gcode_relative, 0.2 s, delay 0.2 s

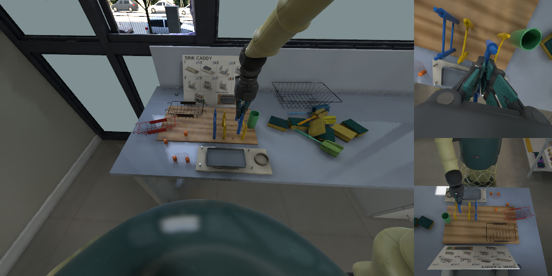R 639 -55 173, 1 0 -100, 11 -99 0, 5. Camera 126 12 575, 64 11 -76, 16 -99 0

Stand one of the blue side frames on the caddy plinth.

G91 G1 X-28.4 Y-15.2 Z14.8 A0.0 B0.0 C0.0 S0.0
